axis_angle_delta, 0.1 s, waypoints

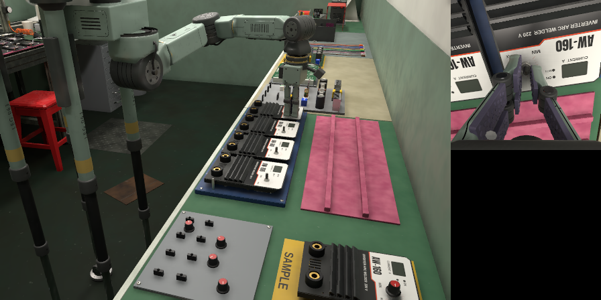R 646 179 853, 0 0 -100, 18 98 0, 10. Base. Camera 735 -927 1264, -24 86 -45, 96 26 0

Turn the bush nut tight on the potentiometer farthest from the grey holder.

position: -0.3 -0.4 -0.1; rotation: -0.01 0.00 -1.00 55.8; gripper: 0.9
base: 0.0 0.0 0.0
